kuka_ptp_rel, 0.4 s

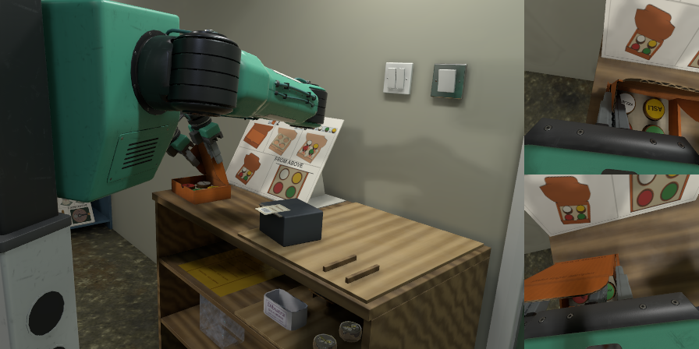R joints 80 10 -88 91 -125 98 110, 626 16 934, 38 -21 -90, -52 -86 -2, 14. L joints 40 30 -42 100 -141 70 15, 696 135 894, 58 -32 -75, -50 -87 -1, 2. Torso joints 638. Base. Camera -553 -598 1216, 90 35 -24, 37 -93 3

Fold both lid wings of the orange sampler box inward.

R: PTP_REL {A1 2.60, A2 -3.99, A3 -10.48, A4 3.80, A5 -8.53, A6 2.44, A7 10.92}
R: GRIP(14.0)
L: PTP_REL {A1 -10.16, A2 1.89, A3 3.19, A4 4.22, A5 -9.80, A6 -16.73, A7 3.89}
L: GRIP(4.9)
